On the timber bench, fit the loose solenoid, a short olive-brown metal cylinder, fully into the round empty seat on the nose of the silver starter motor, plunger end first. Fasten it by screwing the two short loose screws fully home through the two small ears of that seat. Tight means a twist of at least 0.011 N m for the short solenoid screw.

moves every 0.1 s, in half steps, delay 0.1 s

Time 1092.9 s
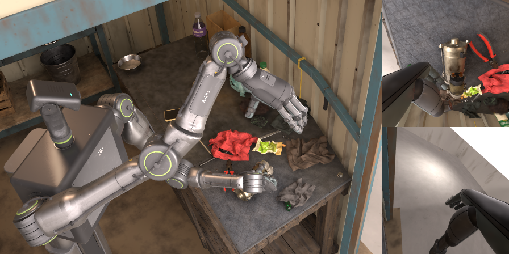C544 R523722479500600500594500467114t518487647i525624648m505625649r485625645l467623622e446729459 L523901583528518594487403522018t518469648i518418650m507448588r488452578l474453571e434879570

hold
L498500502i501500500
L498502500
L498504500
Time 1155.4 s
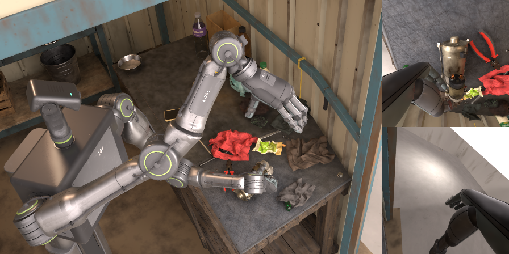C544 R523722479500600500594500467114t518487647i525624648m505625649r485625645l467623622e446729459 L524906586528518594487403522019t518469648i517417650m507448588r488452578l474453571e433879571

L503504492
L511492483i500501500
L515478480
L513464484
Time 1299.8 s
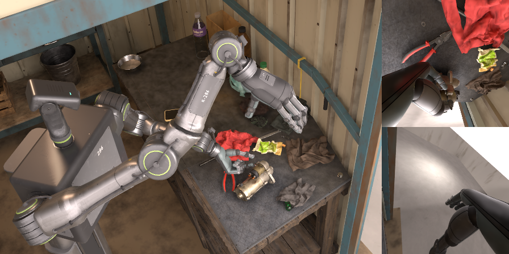C544 R523722479500600500594500467114t518487647i525624648m505625649r485625645l467623622e446729458 L511906601599510492510401511018t518469648i518420649m507448588r488452578l474453571e383867635

L515504482
L508488489
L498478498
L491476505
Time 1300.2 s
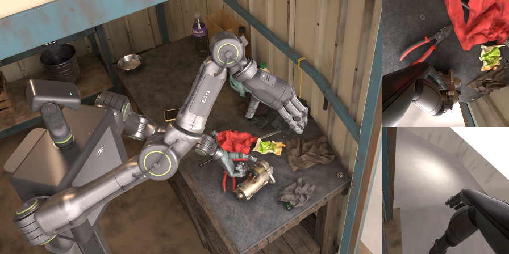C544 R524722479500600500594500467114t518487647i525624648m505625649r485625645l467623622e446729458 L513906599599510493511401511018t518469648i518420649m507448588r488452578l474453571e385868633

L486478510
L489480508i500501500
L493478503
L501478496
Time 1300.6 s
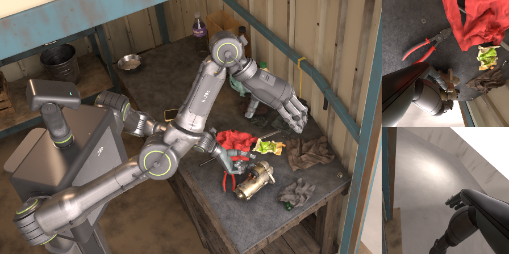C544 R523722479500600500594500467114t518487647i525624648m505625649r485625645l467623622e446729458 L511903600599510493511401511019t518469648i518417649m507448588r488452578l474453571e385866637

L505474491i500503500
L510474487
L510476485i500506499
L503482492
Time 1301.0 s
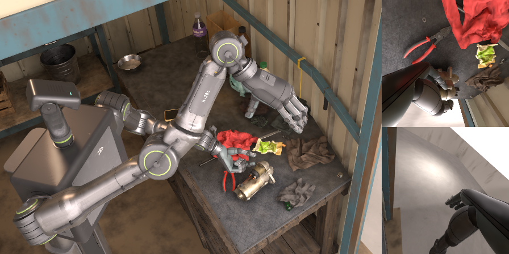C544 R523722479500600500594500467114t518487647i525624648m505625649r485625645l467623622e446729458 L512899599599510493511401511018t518469648i518420649m507448588r488452578l474453571e387865637

L493490503i499500500
L483504516
L479518519i500499500
L481530515
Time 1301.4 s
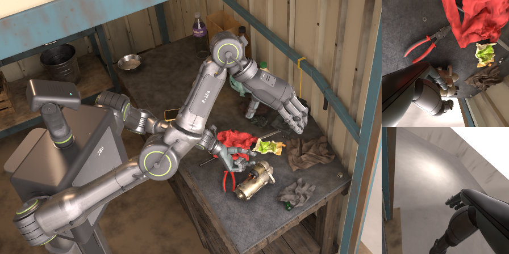C544 R524722479500600500594500467114t518487647i525624648m505625649r485625645l467623622e446729458 L511900600599510493511401511018t518469648i518420649m507448588r488452578l474453571e385864639

L486536510
L493528503
hold
L498504498
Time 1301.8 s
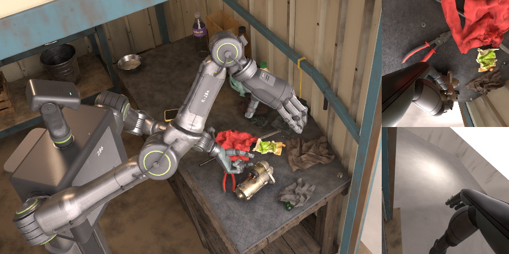C544 R524722479500600500594500467114t518487647i525624648m505625649r485625645l467623622e446729458 L510905602599510493511401511018t518469648i518420649m507448588r488452578l474453571e383865637

hold
hold
hold
L503508492
L510516485
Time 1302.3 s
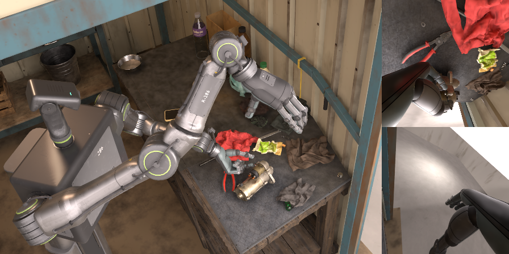C544 R523722479500600500594500467114t518487647i525624648m505625649r485625645l467623622e446729458 L510905602599510493511401511018t518469648i518420649m507448588r488452578l474453571e383866636

L515512480
L515500480
L506488487
L498480498
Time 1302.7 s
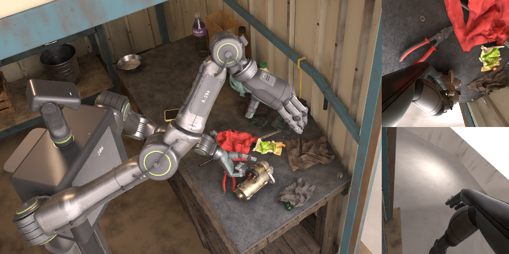C544 R524722479500600500594500467114t518487647i525624648m505625649r485625645l467623622e446729458 L513907599599510493511401511018t518469648i518420649m507448588r488452578l474453571e385869633

L491476507
L486478510
L489478508
L493478503
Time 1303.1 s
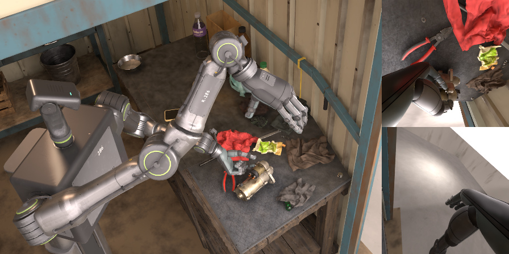C544 R523722479500600500594500467114t518487647i525624648m505625649r485625645l467623622e446729458 L511903600599510493511401511018t518469648i518419649m507448588r488452578l474453571e385866636

L500476498
L505476491
L512476488i499504499
L512476486i500506499
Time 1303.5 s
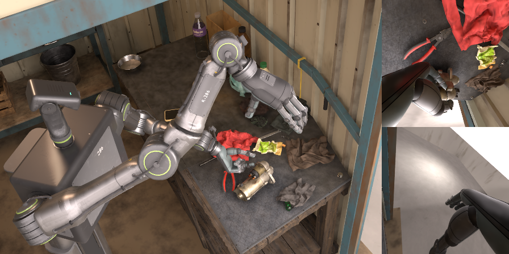C544 R523722479500600500594500467114t518487647i525624648m505625649r485625645l467623622e446729458 L512900600599510492511401511019t518469648i518418649m507448588r488452578l474453571e386865637

L507482493i500503500
L493490503i500501500
L484504514i500499500
L477518519
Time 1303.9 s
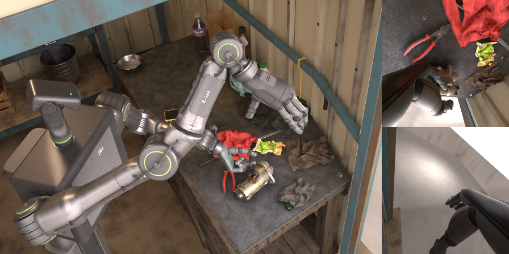C544 R524722479500600500594500467114t518487647i525624648m505625649r485625645l467623622e446729458 L512899599599510493511401511018t518469648i518420649m507448588r488452578l474453571e386865638

L481530515
L487538508
L499538496
L508534487
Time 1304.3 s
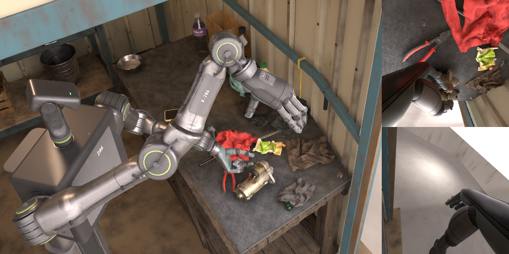C544 R523722479500600500594500467114t518487647i525624648m505625649r485625645l467623622e446729458 L510905602599510493511401511018t518469648i518419649m507448588r488452578l474453571e383866637

L515518480
L515504482
L508488489
L498478498
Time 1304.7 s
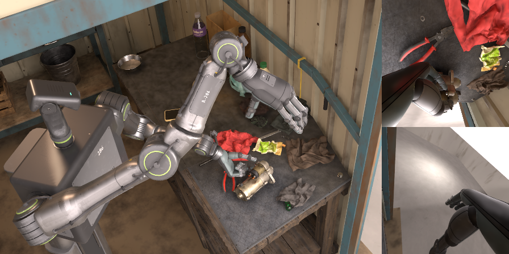C544 R524722479500600500594500467114t518487647i525624648m505625649r485625645l467623622e446729458 L513907599599510493511401511018t518469648i518419649m507448588r488452578l474453571e385869633

L491476507
L486478510
L489480508
L493478503i500502500
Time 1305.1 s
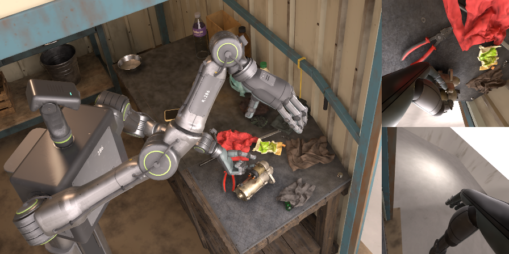C544 R523722479500600500594500467114t518487647i525624648m505625649r485625645l467623622e446729458 L511903600599510493511401511018t518469648i518419649m507448588r488452578l474453571e385866636

L500476498i500501500
L505474491
L510474485i499504499
L512478486i499505499
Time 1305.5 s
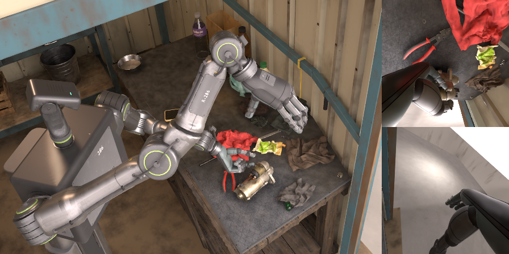C544 R523722479500600500594500467114t518487647i525624648m505625649r485625645l467623622e446729458 L512900600599510492511401511018t518469648i518419649m507448588r488452578l474453571e386865637

L503484494i500501500
L493490503
L484502514
L479516519
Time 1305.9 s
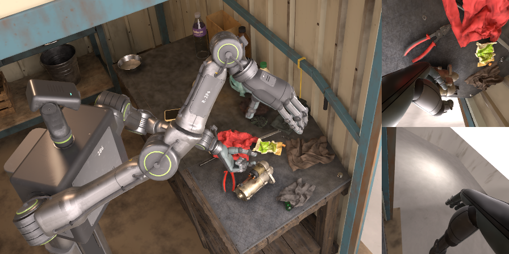C544 R524722479500600500594500467114t518487647i525624648m505625649r485625645l467623622e446729458 L512899600599510493511401511018t518469648i518419649m507448588r488452578l474453571e386864638

L481530515
L487540508
L499540496
L508534487
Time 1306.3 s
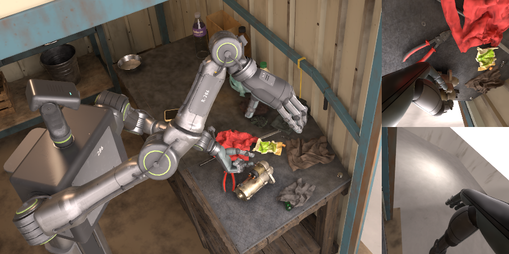C544 R523722479500600500594500467114t518487647i525624648m505625649r485625645l467623622e446729458 L510905602599510493511401511018t518469648i518419649m507448588r488452578l474453571e383866637

L515518480
L515502482
L508488489
L498478498
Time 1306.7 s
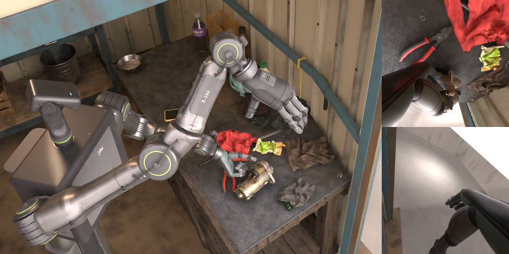C544 R524722479500600500594500467114t518487647i525624648m505625649r485625645l467623622e446729458 L513907599599510493511401511018t518469648i518419649m507448588r488452578l474453571e385869633

L491476507
L486478510
L489480508
L493478503
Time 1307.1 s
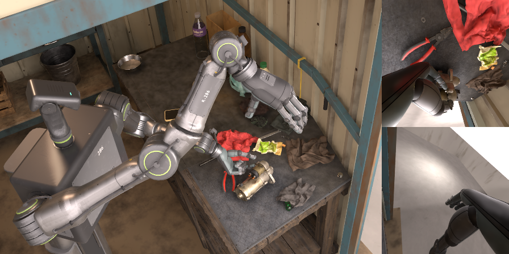C544 R523722479500600500594500467114t518487647i525624648m505625649r485625645l467623622e446729458 L511903600599510493511401511018t518469648i518419649m507448588r488452578l474453571e385866636

L501478496
L505474491
L510474485i499504499
L512476486i499505499
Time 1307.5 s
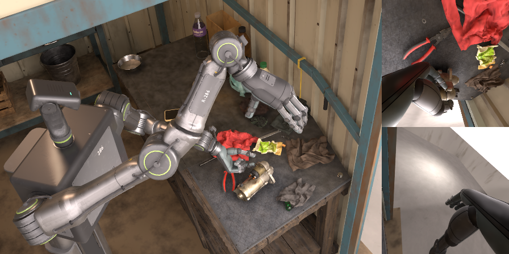C544 R523722479500600500594500467114t518487647i525624648m505625649r485625645l467623622e446729458 L512900600599510492511401511018t518469648i518418649m507448588r488452578l474453571e386865637

L505484495i499502500
L493490503i500501500
L484504514i500499500
L477516519
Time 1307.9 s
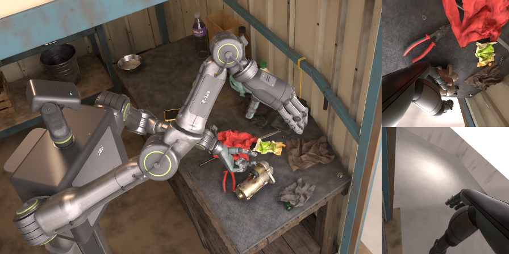C544 R524722479500600500594500467114t518487647i525624648m505625649r485625645l467623622e446729458 L512899600599510493511401511018t518469648i518420649m507448588r488452578l474453571e387864638

L481530515
L487538508
L499540496
L508534487
